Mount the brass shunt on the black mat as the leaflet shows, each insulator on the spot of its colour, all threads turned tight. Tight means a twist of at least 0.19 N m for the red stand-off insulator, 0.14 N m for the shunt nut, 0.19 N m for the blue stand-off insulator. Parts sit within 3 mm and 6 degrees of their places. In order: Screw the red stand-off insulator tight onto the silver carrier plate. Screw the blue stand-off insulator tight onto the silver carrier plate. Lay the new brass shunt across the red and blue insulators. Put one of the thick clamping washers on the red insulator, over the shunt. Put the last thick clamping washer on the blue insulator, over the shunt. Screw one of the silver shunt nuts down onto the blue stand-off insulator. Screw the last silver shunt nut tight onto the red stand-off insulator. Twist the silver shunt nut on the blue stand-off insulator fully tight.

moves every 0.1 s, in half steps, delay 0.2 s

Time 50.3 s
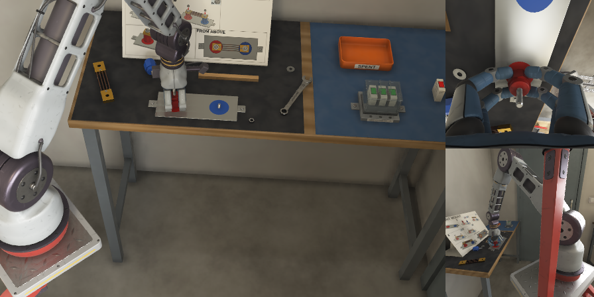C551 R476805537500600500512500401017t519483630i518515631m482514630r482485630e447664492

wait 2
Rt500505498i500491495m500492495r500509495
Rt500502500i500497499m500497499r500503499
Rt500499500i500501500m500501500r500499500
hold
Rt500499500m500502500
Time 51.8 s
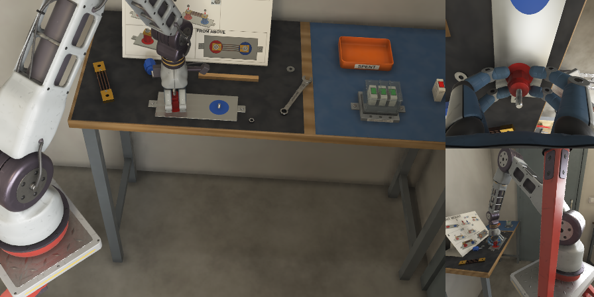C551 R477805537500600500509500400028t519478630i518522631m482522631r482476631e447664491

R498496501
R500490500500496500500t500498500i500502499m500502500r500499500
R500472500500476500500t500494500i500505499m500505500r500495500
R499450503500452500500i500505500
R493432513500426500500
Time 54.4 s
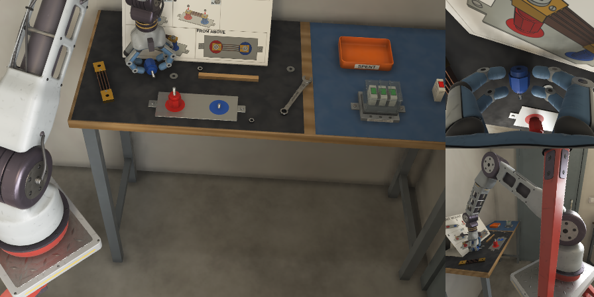C551 R457805569500600499596500527039t519472630i518527631m482527631r482473631e435674508

hold
R500500500t500503500i500498500m500498500r500502500
Rt500506500i500495500m500495500r500505500
Rt500509500i500495500m500491500r500508500
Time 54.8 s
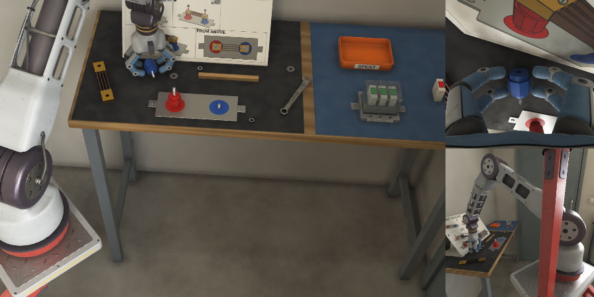C551 R457807569500600499596500527039t519472630i518527631m482527631r482473631e435675508

Rt500503500i500495500m500495500r500505500
Rt500501500i500495500m500495500r500505500
Rt500495500i500495500m500501500r500504500
Rt500499499i500497498m500496498r500504498
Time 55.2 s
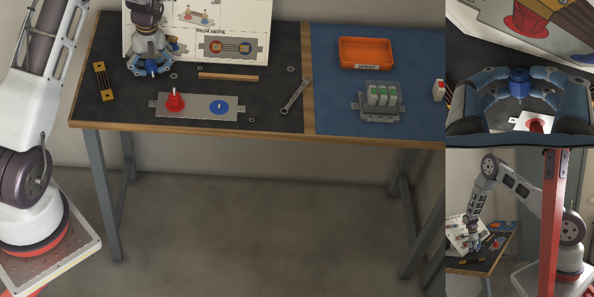C551 R457807569500600500596500527027t519479630i518522631m482521631r482479631e435675508

Rt500503498i500493496m500492496r500508496
Rt500506498i500491495m500489495r500511495
Rt500504499i500493497m500492497r500509496
Rt500502500i500496498m500495498r500507497
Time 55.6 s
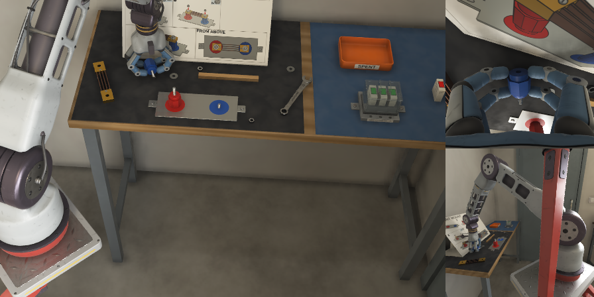C551 R457807569500600499596500527026t519477629i518519630m482519630r482480631e435675508

hold
hold
R500492500i500495498
R500486500500506500500t500502499
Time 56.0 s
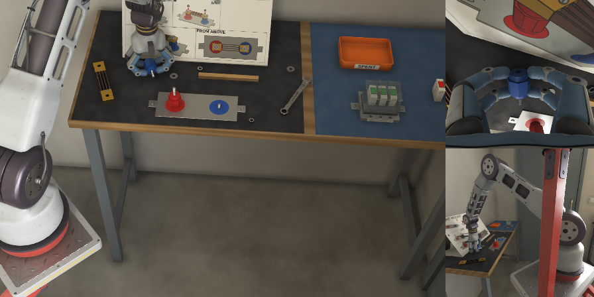C551 R457807569500600499596500527024t519479630i518519629m482519629r482480630e435675508

R499486489500540500500
R500492478500576500500
R500496473502588499500m500494498
R500500478502580499500t499503498i500494497m500493497r500509496
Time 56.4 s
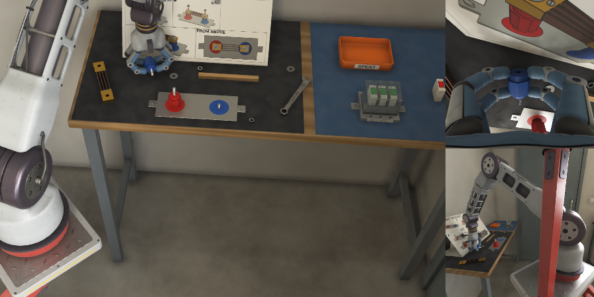C551 R457805569500600499599500516024t519479630i518519629m482519630r482480630e435674507

R498502483500564500500i500493497m500492497r500510495
R499504489500546500500t500504498i500492497
R499506494500526500500m500491496
R501510497
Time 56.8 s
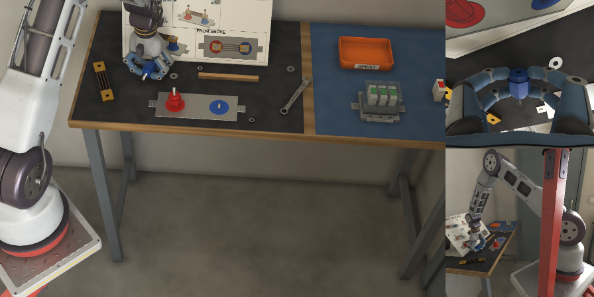C551 R457805564500600500592500461024t518479629i518519629m482519630r482480630e435671505

R500508500
R500508500t500503499i500495498m500494498r500508497
Rt500501499i500498499m500498499r500503499
R500502500t500499500i500501500m500500501r500500501
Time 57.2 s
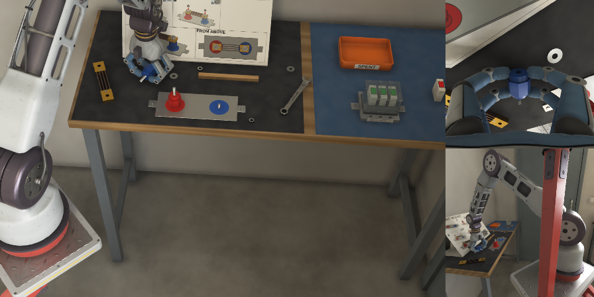C551 R457807563500600500587500451023t519479629i518518629m482518629r482480630e435672505

Rm500501500r500499500
Rt500499500
Rt500499500i500501500m500501499r500499499
Rt500497500i500503500m500503500r500497500
